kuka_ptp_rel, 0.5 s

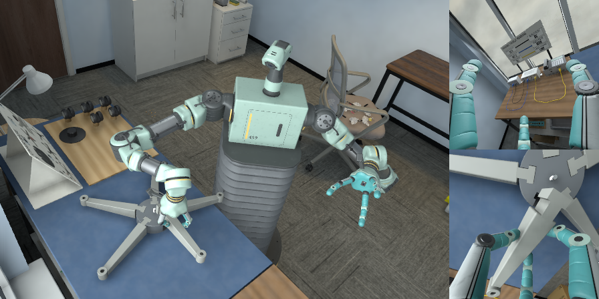R joints 70 56 -65 113 137 -137 -25, 430 -315 118, -7 -6 -100, -67 75 0, 51, tips 0 -16 146, 32 28 147, -32 28 147. L joints 25 54 7 144 -144 71 -85, 477 249 366, 88 -47 -8, -47 -88 -4, 142, tips 0 82 147, 71 -41 147, -71 -41 147. Torso joints 338. Base. Camera 1210 -233 1172, -75 6 -66, -3 99 12

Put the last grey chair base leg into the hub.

R: PTP_REL {A1 -0.80, A2 -0.18, A3 -0.07, A4 0.24, A5 -1.23, A6 0.39, A7 -0.49}
R: GRIP(36.0)
L: PTP_REL {A1 -0.07, A2 0.00, A3 0.06, A4 -0.03, A5 0.06, A6 -0.06, A7 -0.04}
